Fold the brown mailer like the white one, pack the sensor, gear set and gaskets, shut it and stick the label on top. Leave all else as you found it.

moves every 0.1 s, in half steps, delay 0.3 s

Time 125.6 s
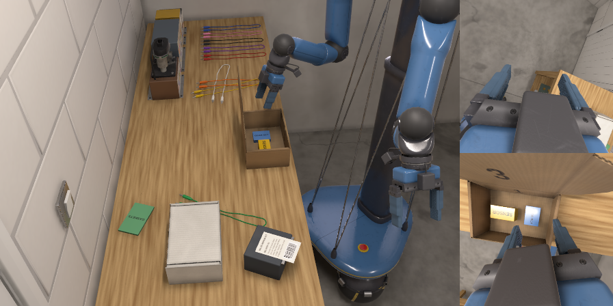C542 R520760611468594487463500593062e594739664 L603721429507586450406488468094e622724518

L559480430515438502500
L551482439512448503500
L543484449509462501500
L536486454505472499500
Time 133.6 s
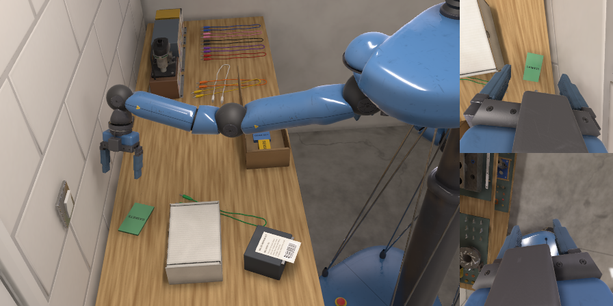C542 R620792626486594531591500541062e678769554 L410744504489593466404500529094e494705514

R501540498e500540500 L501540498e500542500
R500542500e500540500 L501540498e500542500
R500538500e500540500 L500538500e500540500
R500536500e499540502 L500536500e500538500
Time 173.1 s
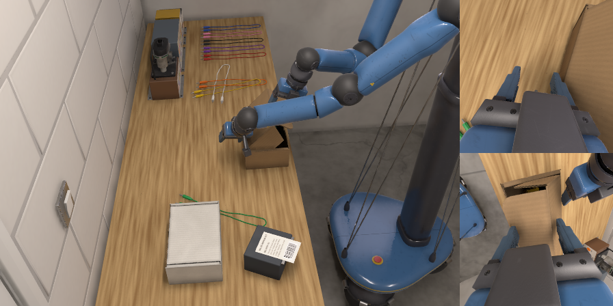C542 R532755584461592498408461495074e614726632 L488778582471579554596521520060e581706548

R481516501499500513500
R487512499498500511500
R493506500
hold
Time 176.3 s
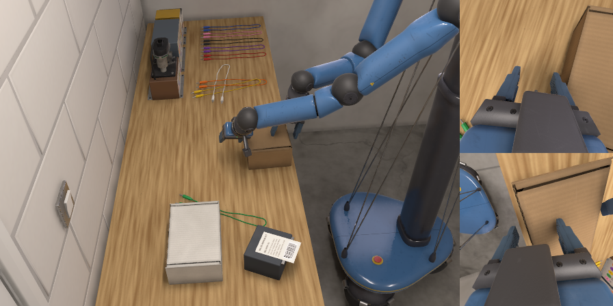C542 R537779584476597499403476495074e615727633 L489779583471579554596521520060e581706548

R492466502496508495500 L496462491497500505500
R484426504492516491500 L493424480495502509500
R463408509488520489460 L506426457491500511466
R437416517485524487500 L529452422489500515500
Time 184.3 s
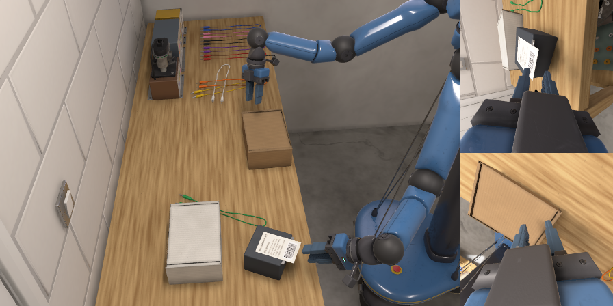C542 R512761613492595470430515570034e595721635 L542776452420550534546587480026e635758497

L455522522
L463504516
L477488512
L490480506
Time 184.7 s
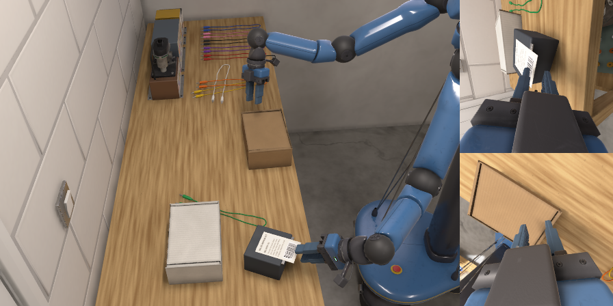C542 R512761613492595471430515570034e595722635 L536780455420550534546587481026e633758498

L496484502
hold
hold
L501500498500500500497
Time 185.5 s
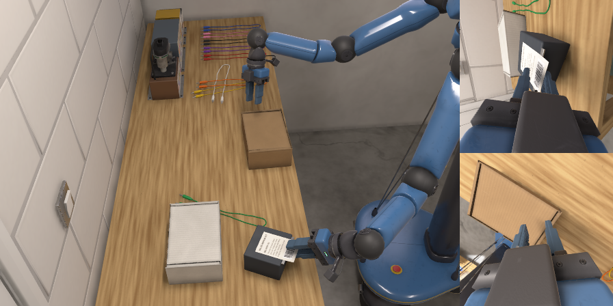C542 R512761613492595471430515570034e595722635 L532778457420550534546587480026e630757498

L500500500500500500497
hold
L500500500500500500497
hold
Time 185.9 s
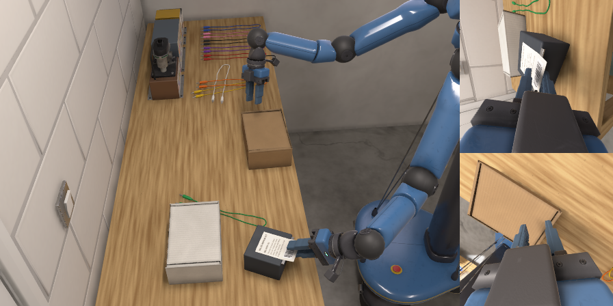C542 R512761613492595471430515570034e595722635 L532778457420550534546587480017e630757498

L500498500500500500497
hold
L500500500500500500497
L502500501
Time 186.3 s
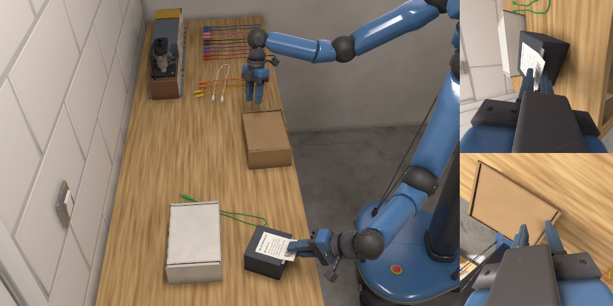C542 R512761613492595471430515570034e595722635 L532778457420550534546587480011e630757498

L502500501500500500497
hold
L503504499
hold
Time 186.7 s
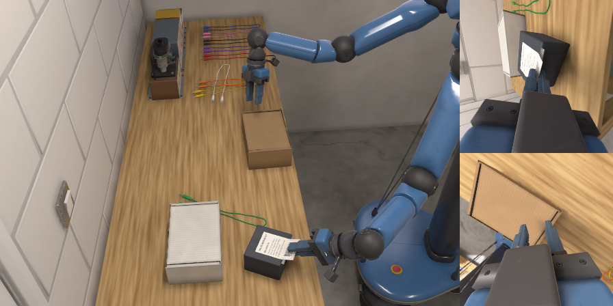C542 R512761613492595471430515570034e595722635 L532778457420550534546587481002e630757498

L506496497
L515486495
L524472491
L530462487
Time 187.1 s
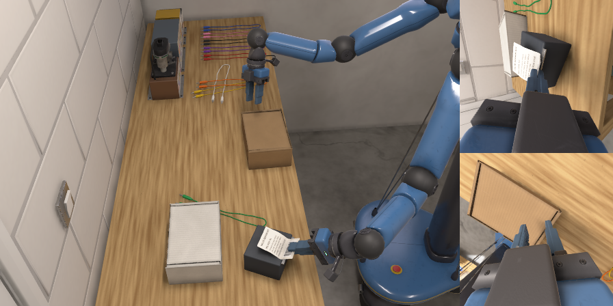C542 R512761613492595470430515570034e595722635 L532777457420549534546587481000e630756498

L545450482
L550440481
L550434481
L542434483
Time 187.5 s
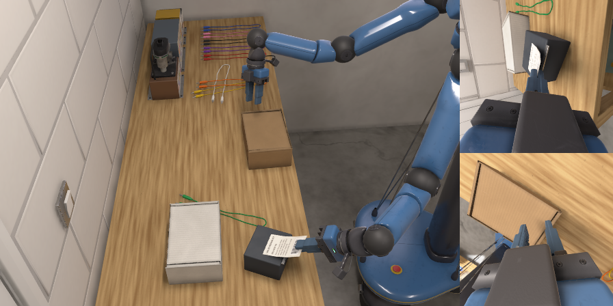C542 R512761613492595470430516570034e595722635 L537770455420550533546587481000e632757498

R500500500 L525460489
hold
L499498502
hold
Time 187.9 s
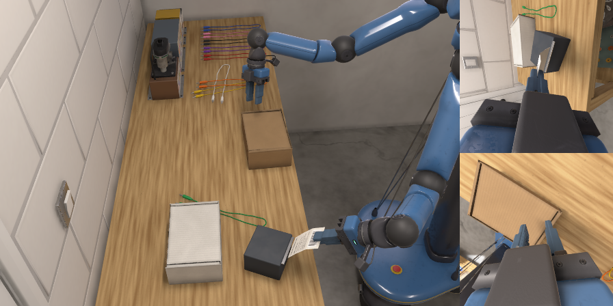C542 R512761613492595470430515570034e595722635 L548757451420550533546587480000e635756494

L498500508
L493500544500496500500
L487500587500490500500
L485498607500488500500
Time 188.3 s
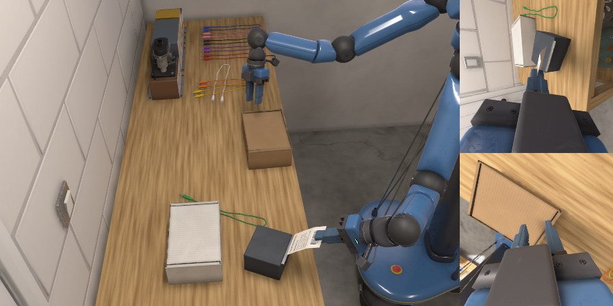C542 R512761613492595471430515570034e595722635 L548756451420550534546587481000e635756494

L484498608500490500500
L483500606500490500500
L484500604502490501500
L484500604502490501500
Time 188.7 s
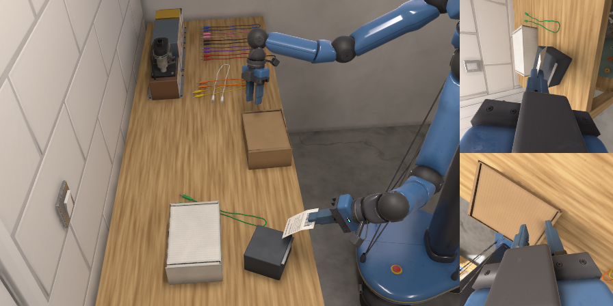C542 R512761613492595471430515570034e595722635 L545756470418550528548586484000e638762506

L484500604500490500500
L485498607500492500500
L485498607499492502500
L484500604499490502500
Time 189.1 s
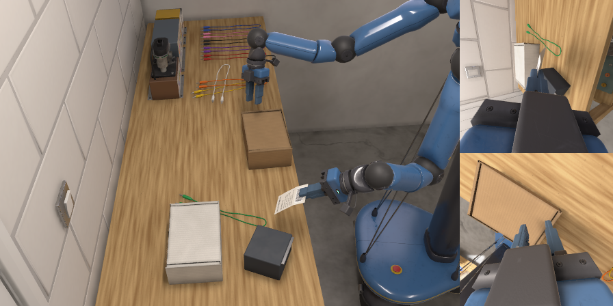C542 R512761613492595471430515570034e595722635 L541756493416550521549586488000e645767521

L484500604502490501500
L484500604502490501500
L484500604500490500500
L485500607500492500500
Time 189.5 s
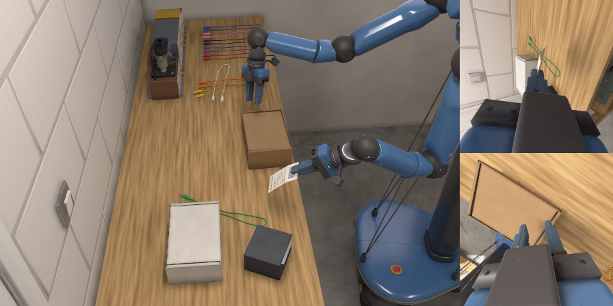C542 R512761613492595471430515570034e595722635 L538756517415550514549586491000e652768530

L483498606500492500500
L484498604500490500500
L484500604500490500500
L483500606500490500500
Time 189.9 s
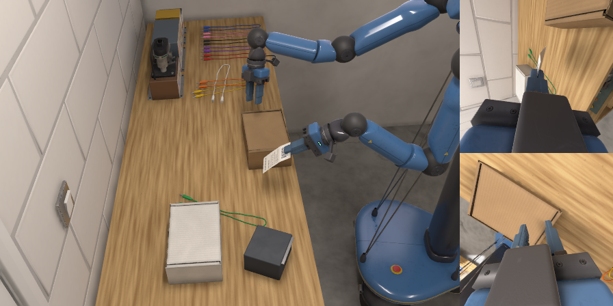C542 R512761613492595471430515570034e595722635 L534756541414550508550587495000e653768533

L486500605500490500500
L486500605502490501500
L484500604502490501500
L484500604501490498500
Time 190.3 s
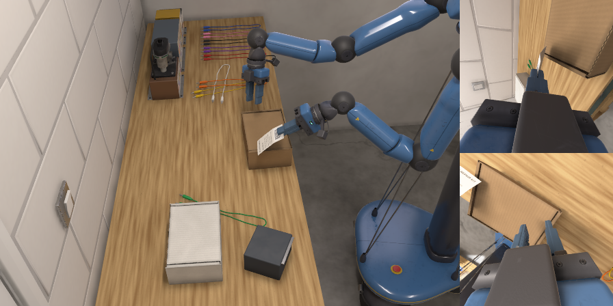C542 R512761613492595471430515570034e595722635 L530756564413550500550587499000e646768538

L485498598501492498500
L493498560500496500500
hold
hold
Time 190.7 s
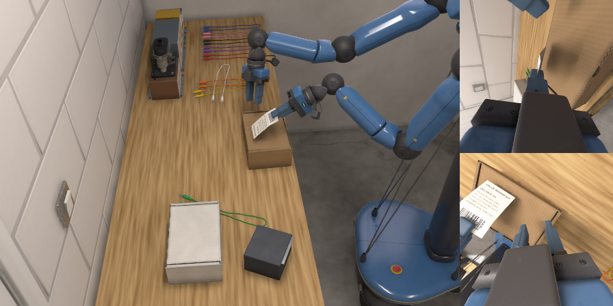C542 R512761613492595471430515570034e595722635 L527756588414550494550587504000e637764549

hold
hold
hold
R493510475522500501500 L498522499
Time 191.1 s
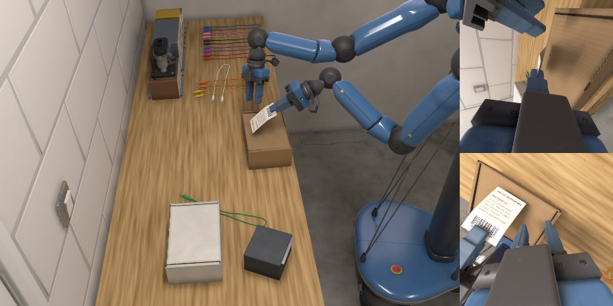C542 R512761613492595471430515570034e595722635 L526756593414550493550587504000e634763553

R490518446542498503500 L501542498
R497522425530498504500 L510546494
R505526420 L521542496
R508534433502500501500 L521538500
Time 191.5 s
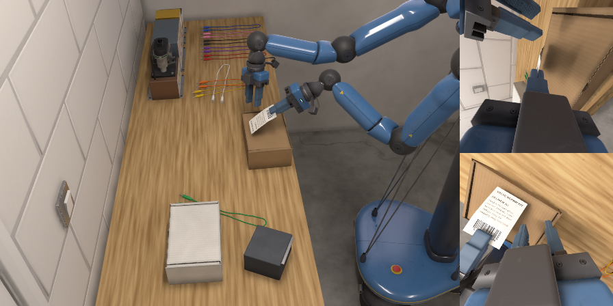C542 R511763610491598481430507571034e594720632 L526760593414550493550587504000e634763552

R507536451 L513534505
R504536470 L509530505
R501534487 L506526501
R501528494 L503514499
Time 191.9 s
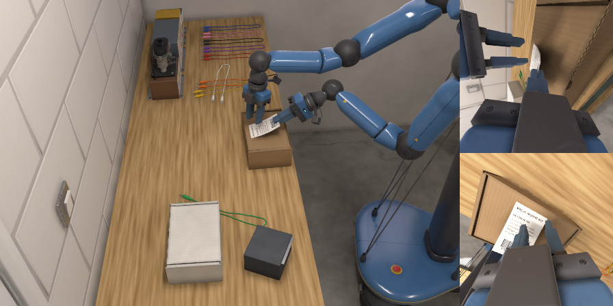C542 R512769594490599491429500571034e595717620 L530769592414550493550587504000e639765549

R502520497 L501504498500498500513
R503510499
R502508501
hold
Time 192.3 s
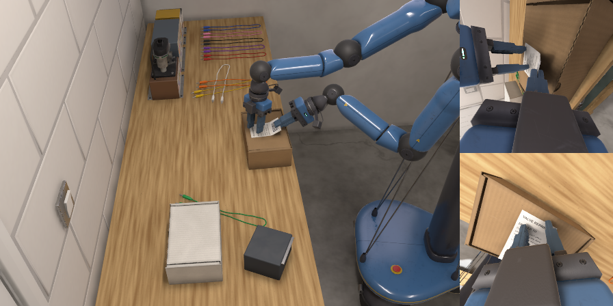C542 R512776591490599490429500571034e595716618 L531774593414550493550587504000e641766548

hold
hold
R500506500 L502498501
L511494502
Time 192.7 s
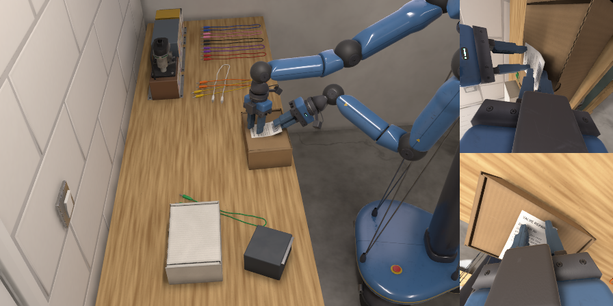C542 R512777591490599490429500571034e595716618 L531774592414550492550587505013e641765548

R500504500 L522490501
R507498500 L537488503
R516490500 L550488501
R535492504 L557482482
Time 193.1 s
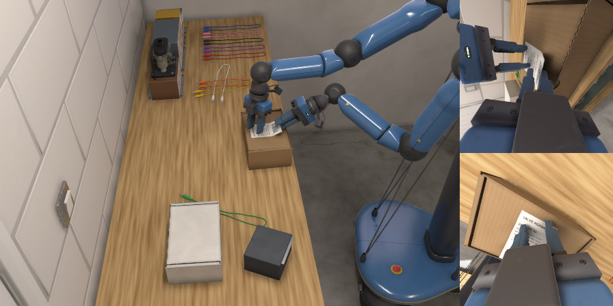C542 R512777591490599491429499571034e595716618 L533773593414550492550587505013e642766548

R550498506 L557474457500500500540
R540508502 L549468436500500500540
R518514501 L535460419500500500540
L519456412500500500540
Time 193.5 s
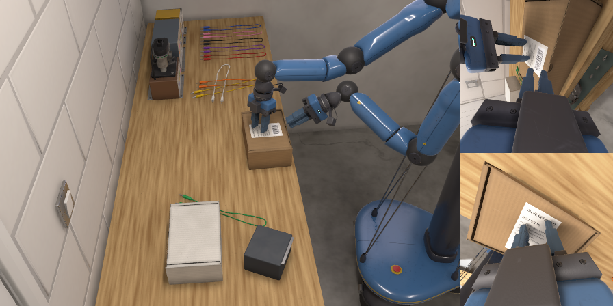C542 R517776591490599490429500571034e599724618 L544769590414550492550587505013e648767544

R502506501 L507454412500500500535
R506498501 L500452417
R517492503 L496452426
R535492504 L497470457
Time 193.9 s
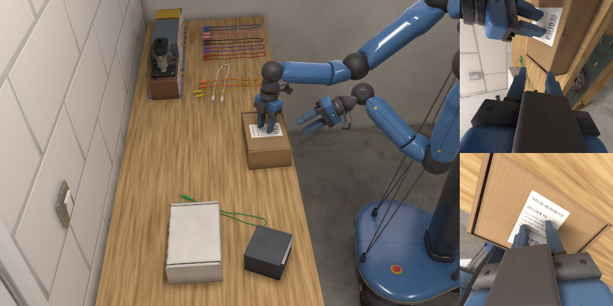C542 R521777592490599490429499571034e603730619 L551760572414550493550587505046e657769535

R546498504 L499488486
R535508504
R515514502
R502512501
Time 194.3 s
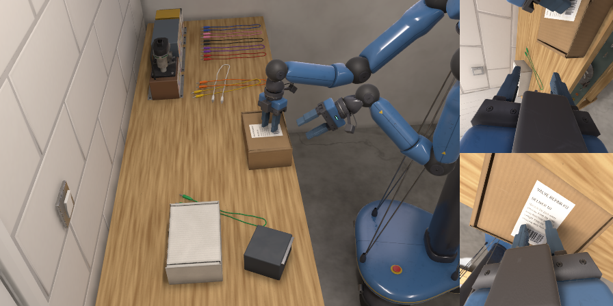C542 R527776592490599490429500571034e606735620 L550752559414550493550586505059e659769533

R500504500501500498526
R500484504
R498458511499500502500
R493434528496500514500
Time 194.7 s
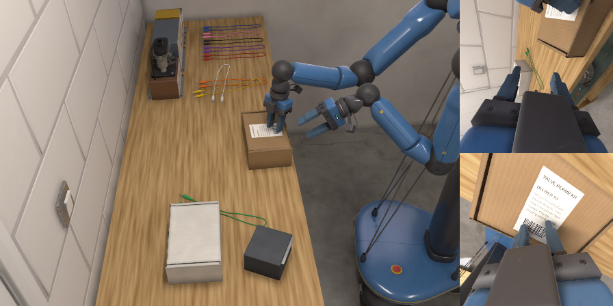C542 R530777593489599490429499571034e610739620 L550752559414550493550587505059e659769533

R492426551497500526500
R492430574498500531500
R491440583498500531500
R495466553498500520500
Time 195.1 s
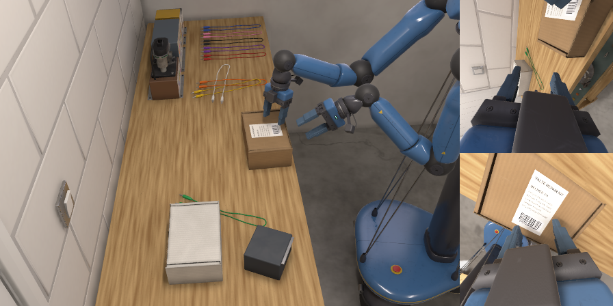C542 R529767597483598489430495571060e610739622 L550752559414550493550587505059e659769533

R497490517
hold
hold
hold
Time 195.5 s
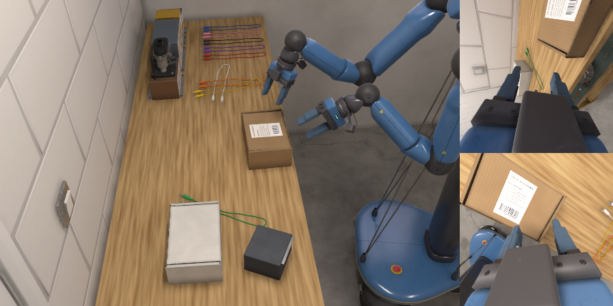C542 R528756611465593488431484571060e614745629 L550752559414550493550587505059e659769533

hold
L501498503
hold
hold
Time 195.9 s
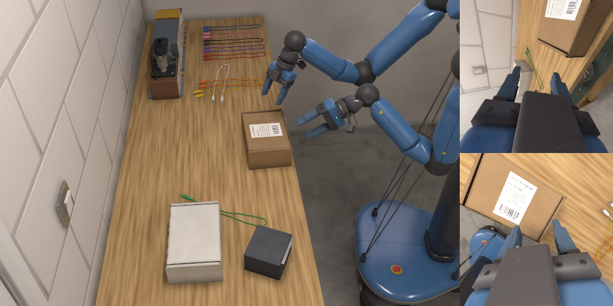C542 R528756610465593488431484571060e614745629 L550752559414550493550587505059e659769533

hold
hold
hold
hold
L502500501
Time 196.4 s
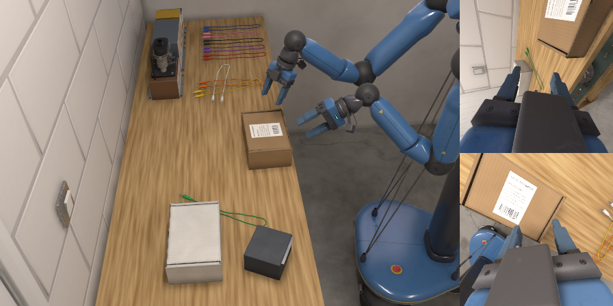C542 R528756610465593488431484571060e614745629 L550752559414550493550587505059e659769533

hold
hold
hold
hold
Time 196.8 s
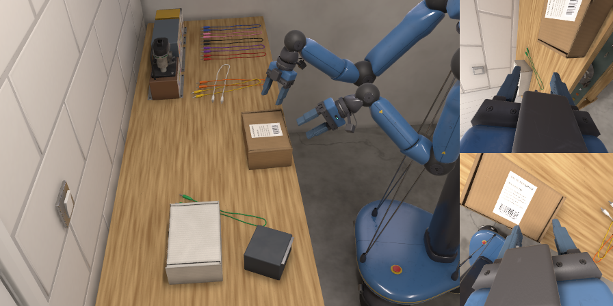C542 R528756610465593488431484571060e614745629 L550752559414550493550587505059e659769533

hold
hold
hold
hold
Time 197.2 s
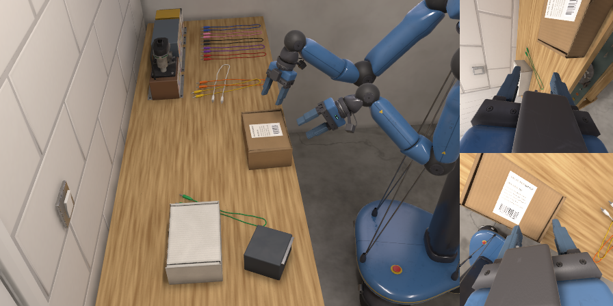C542 R528756610465593488431484571060e614745629 L550752559414550493550587505059e659769533

done
